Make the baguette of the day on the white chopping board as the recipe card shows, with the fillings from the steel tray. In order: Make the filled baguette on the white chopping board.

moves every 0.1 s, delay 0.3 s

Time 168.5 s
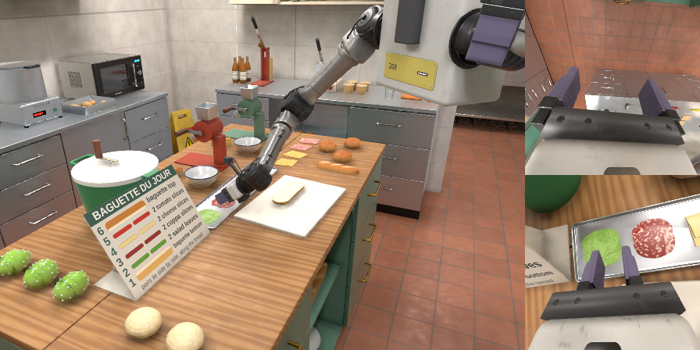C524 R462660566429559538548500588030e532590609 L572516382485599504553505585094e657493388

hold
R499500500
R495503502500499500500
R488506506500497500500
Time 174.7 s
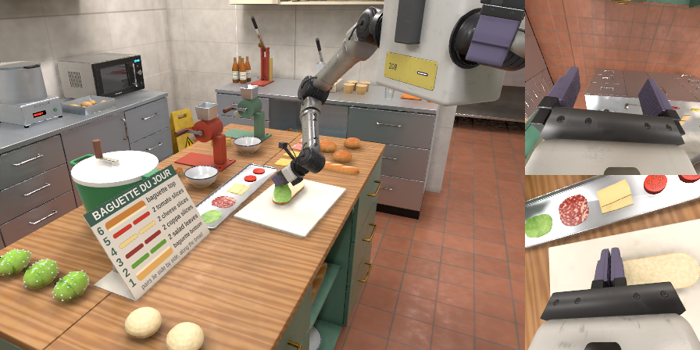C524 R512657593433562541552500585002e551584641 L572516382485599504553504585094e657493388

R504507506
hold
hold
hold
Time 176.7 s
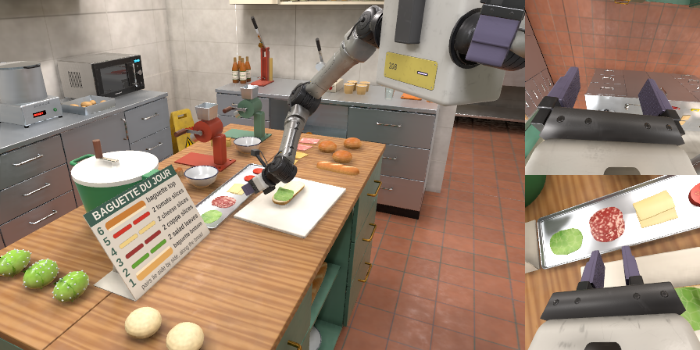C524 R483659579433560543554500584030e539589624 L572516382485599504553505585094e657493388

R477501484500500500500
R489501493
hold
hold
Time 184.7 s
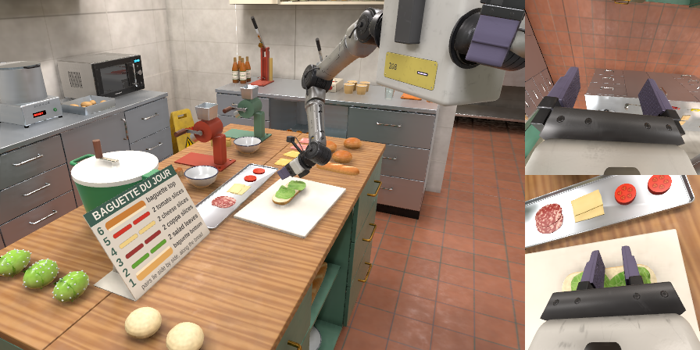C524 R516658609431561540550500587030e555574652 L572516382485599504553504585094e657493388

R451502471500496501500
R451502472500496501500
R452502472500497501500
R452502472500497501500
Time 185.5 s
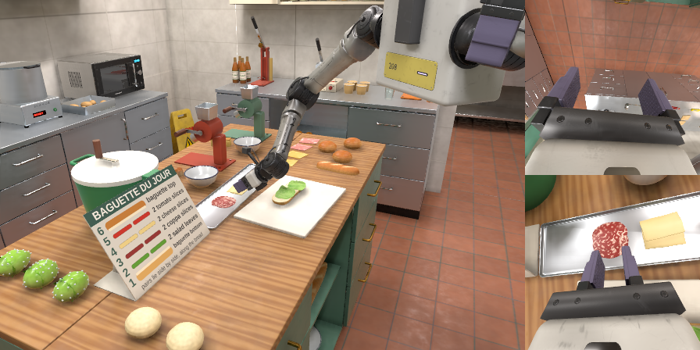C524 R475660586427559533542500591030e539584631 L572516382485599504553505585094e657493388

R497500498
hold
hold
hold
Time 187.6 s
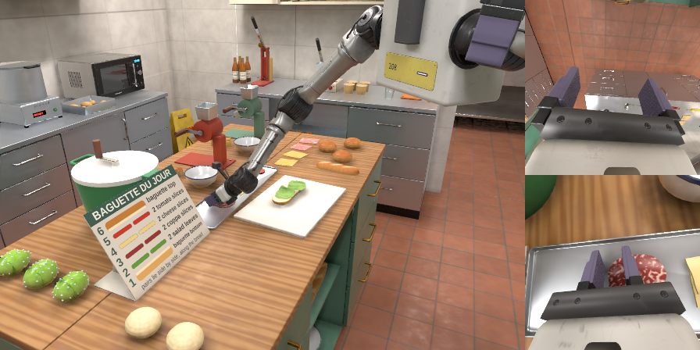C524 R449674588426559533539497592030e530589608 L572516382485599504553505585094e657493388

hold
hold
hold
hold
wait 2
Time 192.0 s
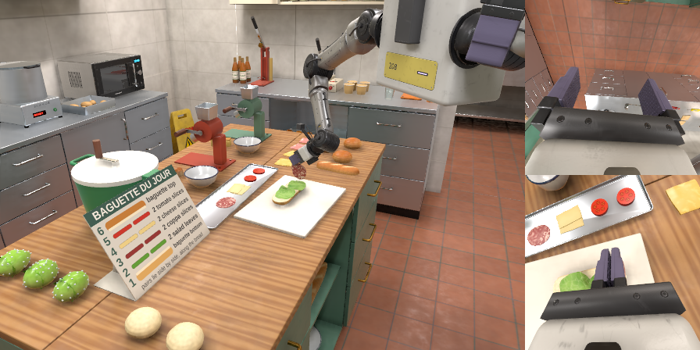C524 R529649621436561547559500581002e557565659 L572516382485599504553504585094e657493387

R491518482
R492516485
R493513488499500500518
R496507493
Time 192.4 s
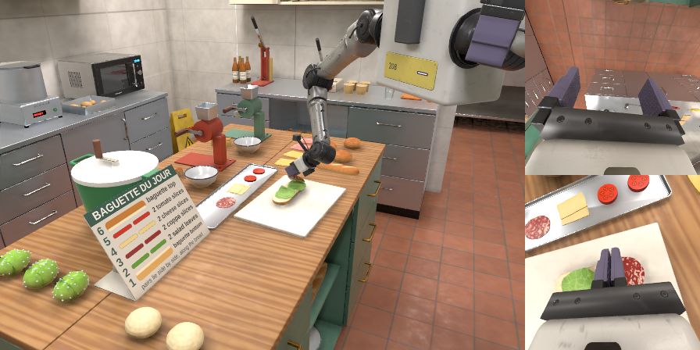C524 R525658614436561547559500581002e556575652 L572516382485599504553505585094e657493388

R498502497
hold
hold
hold
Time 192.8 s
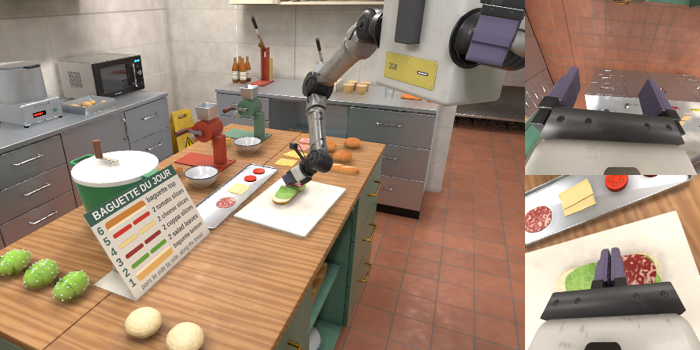C524 R522664608436562546559500581002e555580648 L572516382485599504553505585094e657493388

hold
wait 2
R499491500
R495483497500499500510
R480482489501498500500
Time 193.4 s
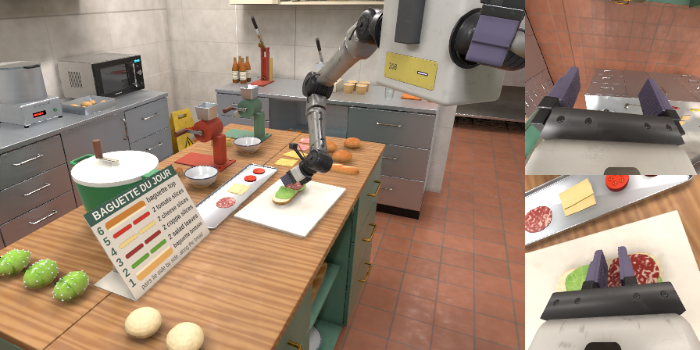C524 R522663608436562546559500581020e555580647 L572516382485599504553504585094e657493387

R465488480501497500500
R455495475500497501500
R453501474500496501500e479508479
R452504473500496501500e478508476
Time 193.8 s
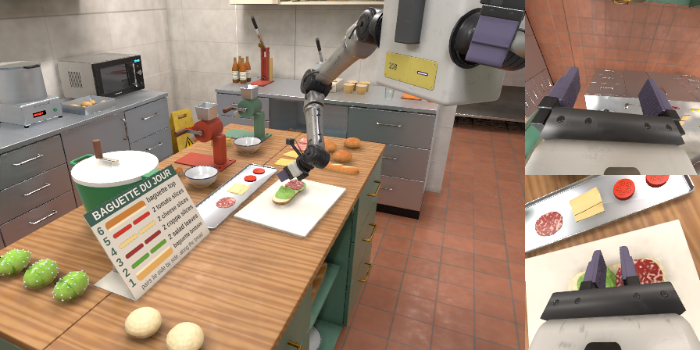C524 R516658606435561546557500582029e553578648 L572516382485599504553504585094e657493387

R451503472500496501500
R452503473500496500500
R452503473501496500500
R453503474501496501500
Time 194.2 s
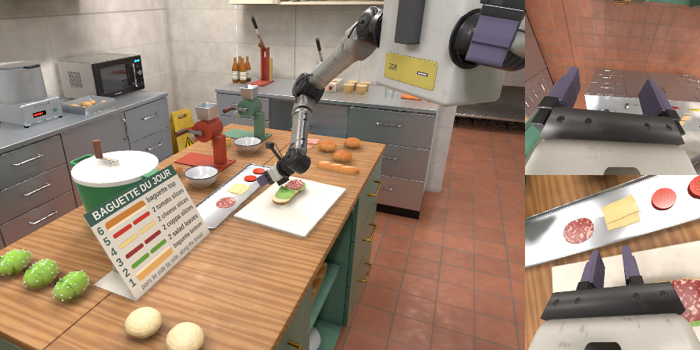C524 R496658595432560542553500585030e545581640 L572516382485599504553505585094e657493388

R456503474500496501500
R466503480500496501500
R476502487
R489501494
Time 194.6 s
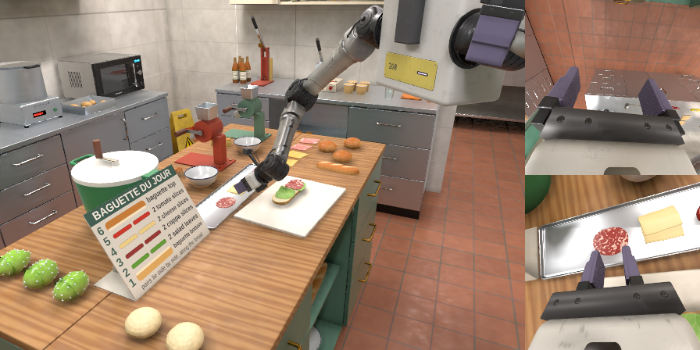C524 R476659584429559539548500588030e537585628 L572516382485599504553505585094e657493388

hold
hold
hold
R500500500
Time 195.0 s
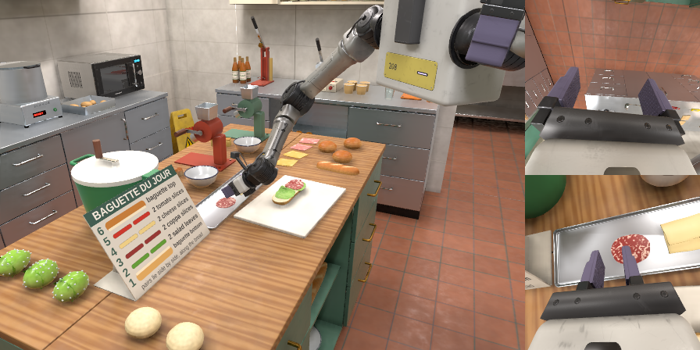C524 R467660579428559537546500589030e533586620 L572516382485599504553505585094e657493388

hold
R497503501500499500500
R493507503500498500500
R486514506500496499500
R480521509501495499500
R480524510501495500500
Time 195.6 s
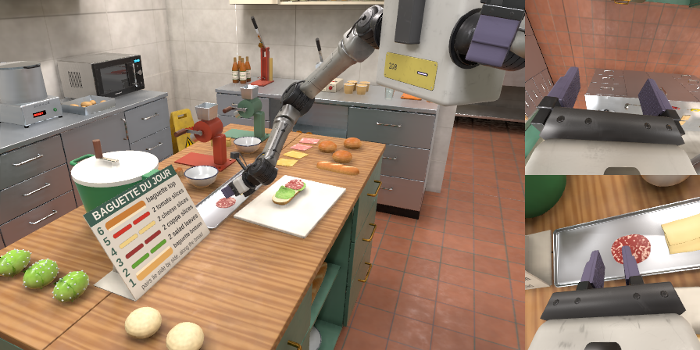C524 R467661579428559537545500589030e533586620 L572516382485599504553504585094e657493388

R487521506501496500500
R494517503
R498514501
R500510501
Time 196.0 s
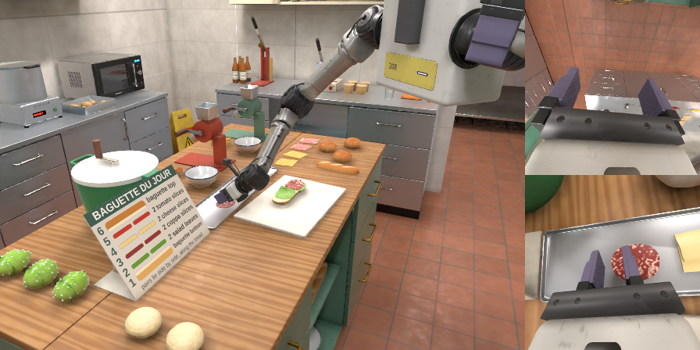C524 R459669583426559533539499592030e532588616 L572516382485599504553505585094e657493388

hold
R501503500500500499469
hold
hold
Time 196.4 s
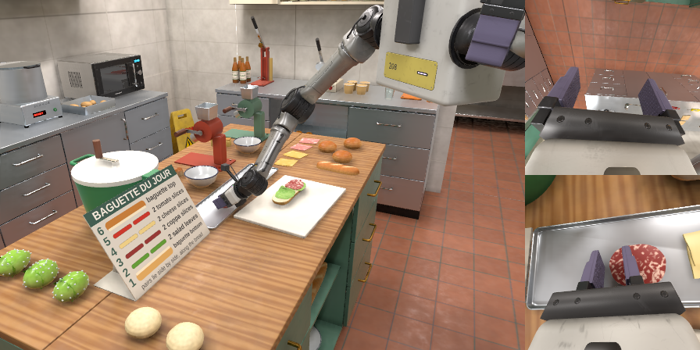C524 R458674583425558532538498592030e532590611 L572516382485599504553505585094e657493388

R501503500
R501503500499500500500
hold
hold
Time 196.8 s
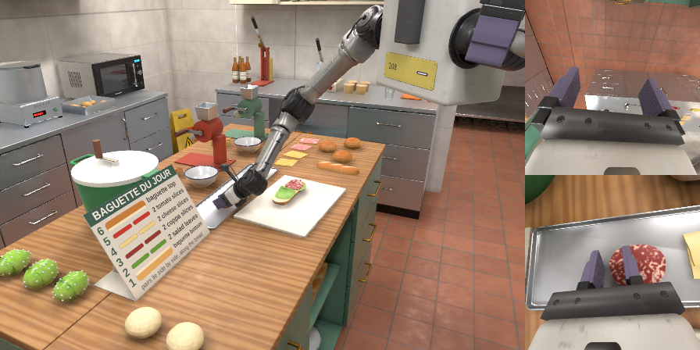C524 R458674583426559533538497592026e532590611 L572516382485599504553504585094e657493387

hold
hold
hold
R502495499
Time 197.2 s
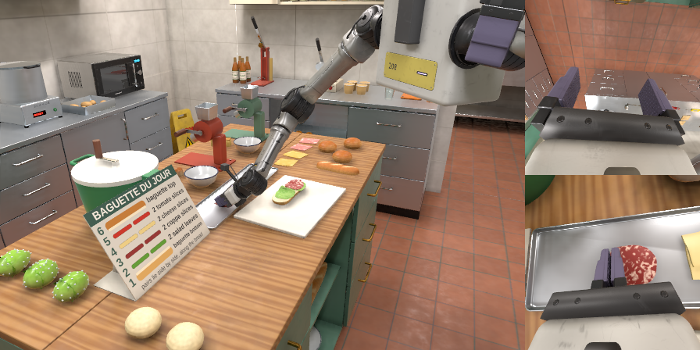C524 R458674584426558533539498592002e532590611 L572516382485599504553504585094e657493388

R502484501
R502468505499500500500e495482528
R503456507499500501500e495475535
R510452509
R520455510499501500500
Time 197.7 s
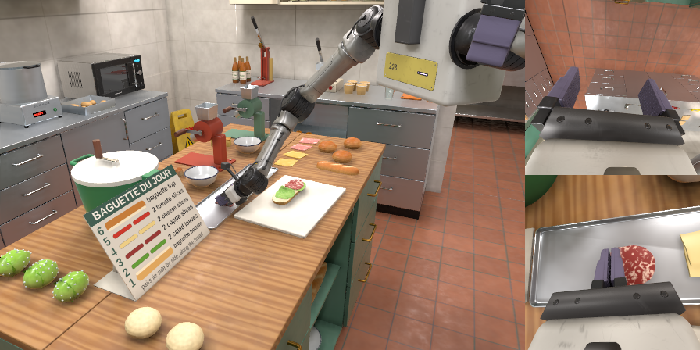C524 R459671583426559532538498592002e532588614 L572516382485599504553505585094e657493388

R533466512499502500500
R543478513499503500500
R550490513500504499500
R552496513500504499500
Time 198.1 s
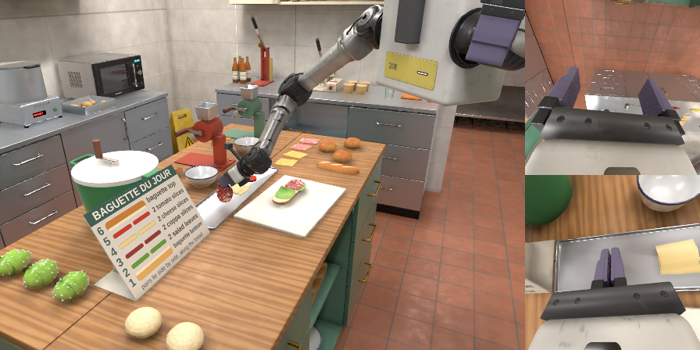C524 R463652587426559531538500592002e532578630 L572516382485599504553505585094e657493387

R553498513500504499500
R553498513500504499500
R553498513500504500500
R553499513500504500500e515497514
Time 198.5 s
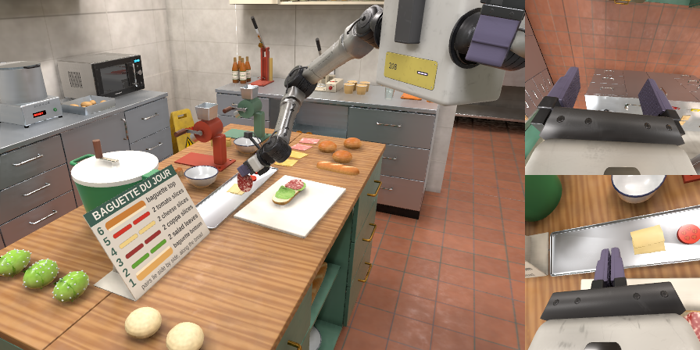C524 R482646592428560534543500590002e539574641 L572516382485599504553504585094e657493387

R551499513500504499500
R547499512500504499500
R538499509
R526500506500502500500
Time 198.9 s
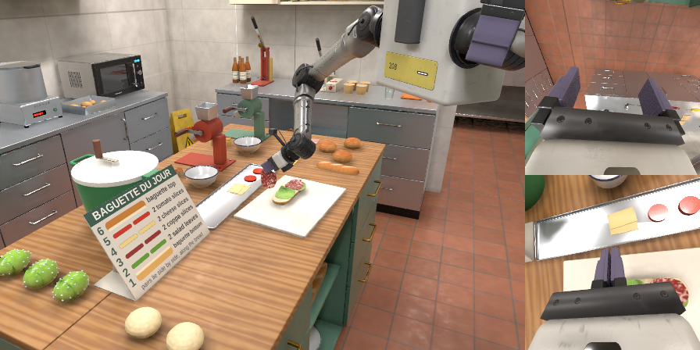C524 R505645597430561537547500588002e546573648 L572516382485599504553504585094e657493387

R512500503
R504500501
hold
hold
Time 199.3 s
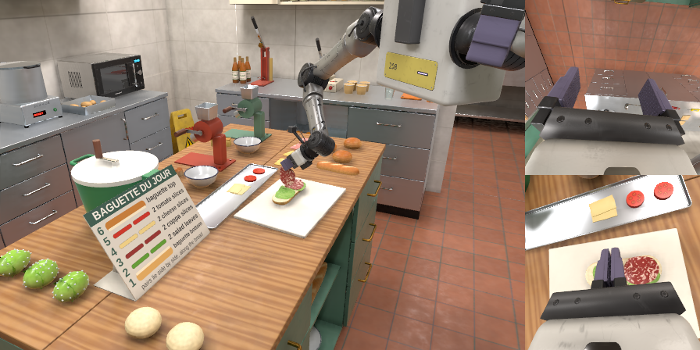C524 R521645601432561540551500586002e551573651 L572516382485599504553504585094e657493388

hold
R498507497
R496514493
R494519488
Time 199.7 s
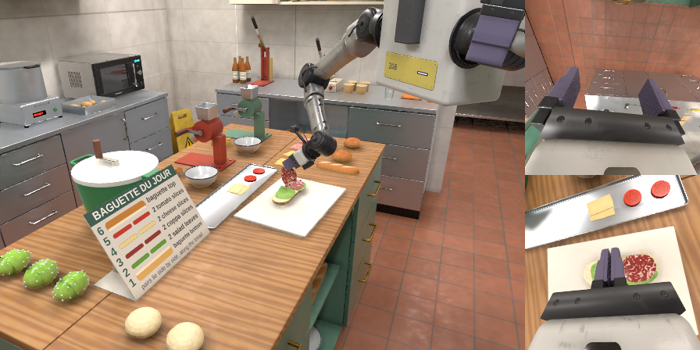C524 R522645601432561540551500586002e552573652 L572516382485599504553505585094e657493387

R492520485
R491520483
R490520481
R490519481
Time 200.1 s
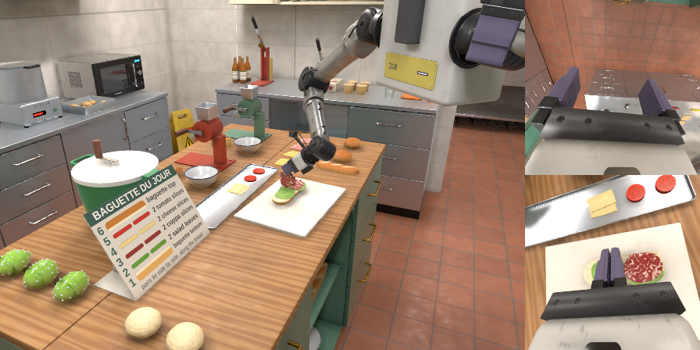C524 R520650599432561540551500586002e551577648 L572516382485599504553505585094e657493388

R490518482
R492516485
R493513488499500500518
R496507494
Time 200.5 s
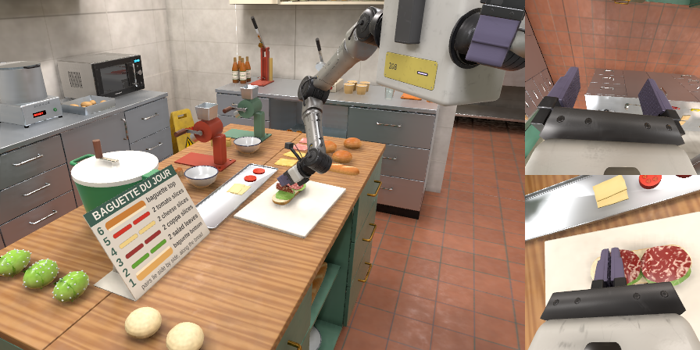C524 R516658591432561541551500586002e550584640 L572516382485599504553505585094e657493388

R499502498
hold
hold
R500500500
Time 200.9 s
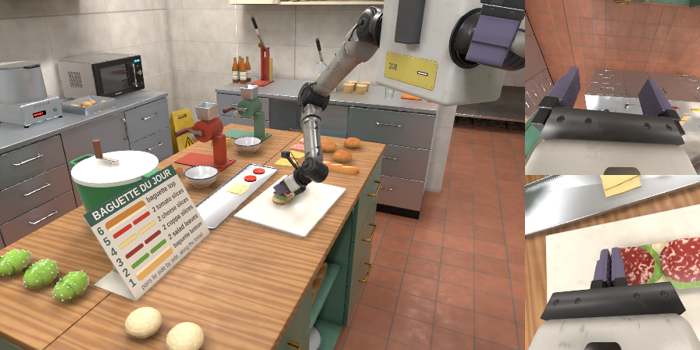C524 R513663586432562540551501586008e550588635 L572516382485599504553505585094e657493388

hold
hold
R499492501
R497484504501500500510
R487483517501498500500
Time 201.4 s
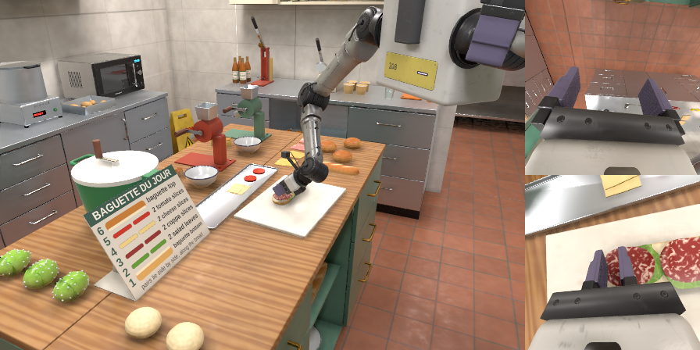C524 R513663586432562540551501586020e550588635 L572516382485599504553504585094e657493388

R478488529500496500500e491474522
R471495538500495501500
R469501540500494501500
R469504541501494501500
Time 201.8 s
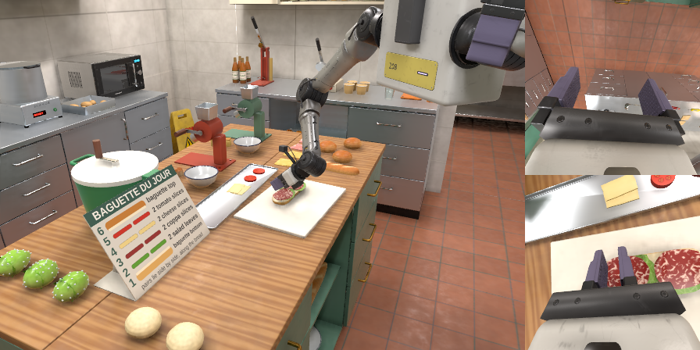C524 R510658590431561539549500587020e549585638 L572516382485599504553505585094e657493387

R469504542501494501500
R469504541500494501500
R471504538500494501500
R478503530500496501500
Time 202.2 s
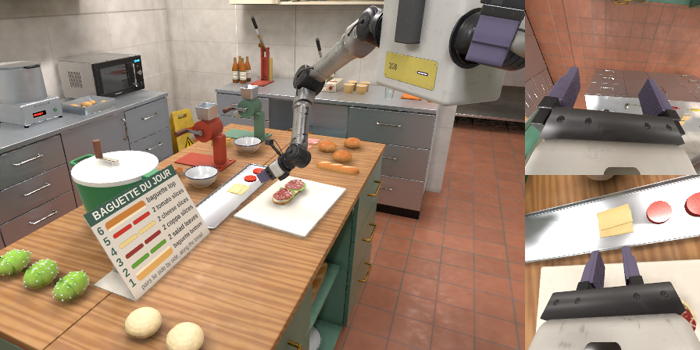C524 R497658607428560534542500591030e546574647 L572516382485599504553504585094e657493387

R486502520500497500500
R493501509
hold
hold
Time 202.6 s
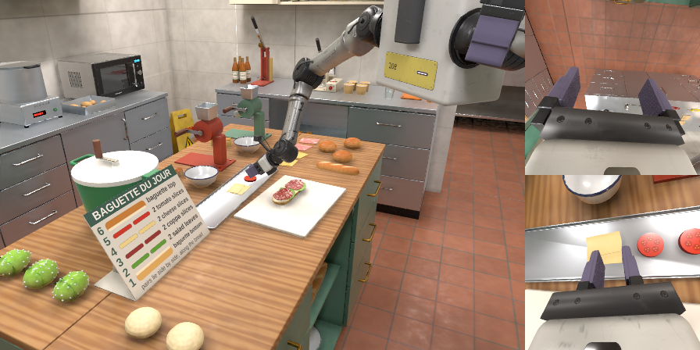C524 R486660622425559529536500593030e546568652 L572516382485599504553504585094e657493387

hold
hold
hold
R493504503
R484510507500500501500
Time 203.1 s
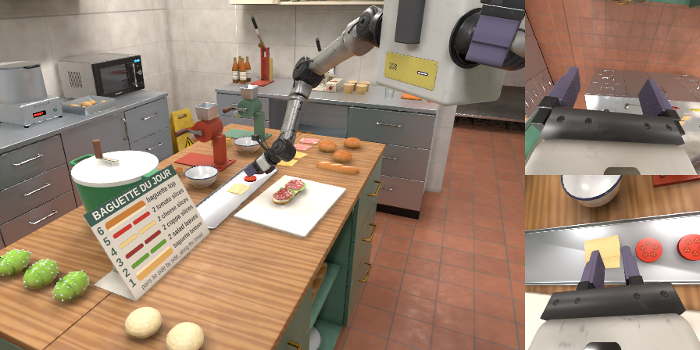C524 R485660623424559528535500594030e546567652 L572516382485599504553504585094e657493387

R472517511499499501500
R467522513
R470521512499499501500
R479518508
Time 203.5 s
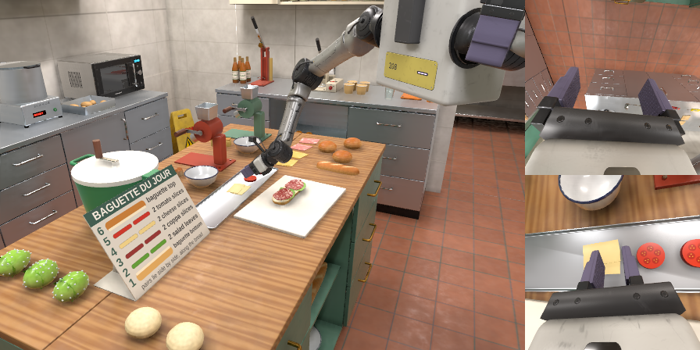C524 R481663625424559528535501594030e545569651 L572516382485599504553505585094e657493387

R491516504
R497513501
R500508500
R500503500
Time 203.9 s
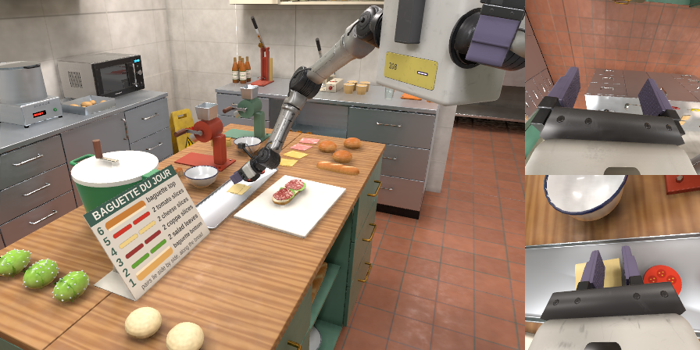C524 R470671630423558526533502594030e543576643 L572516382485599504553505585094e657493387

R500503500500500499470
hold
hold
R501503501500500500500
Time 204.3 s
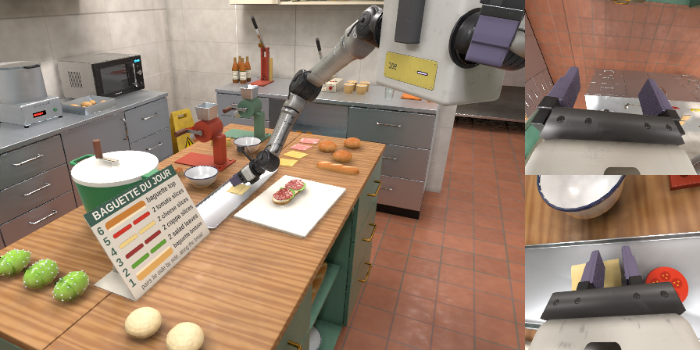C524 R469674630423558526533502594030e543578641 L572516382485599504553504585094e657493387

hold
hold
hold
R503503502
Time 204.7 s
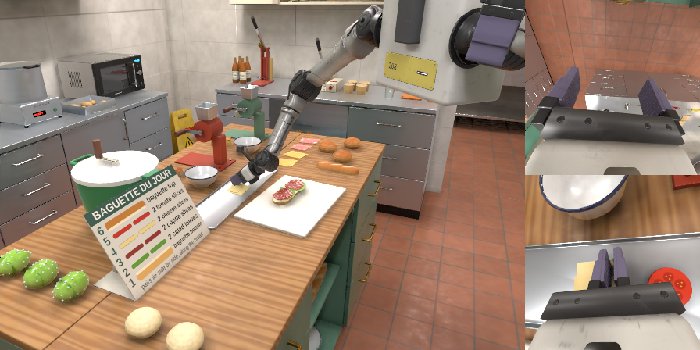C524 R469674629423558525533503594004e543578641 L572516382485599504553505585094e657493387

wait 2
R502493500501500499500
R502482499e495484512
R499464496
R498452492501500500500
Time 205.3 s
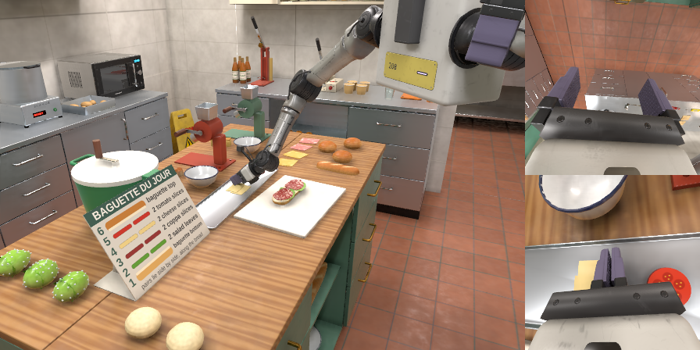C524 R469673629423558525533503594003e543578641 L572516382485599504553505585094e657493387

R506450485502501499500
R515456477501502499500
R526470468500503499500
R534482462500504499500
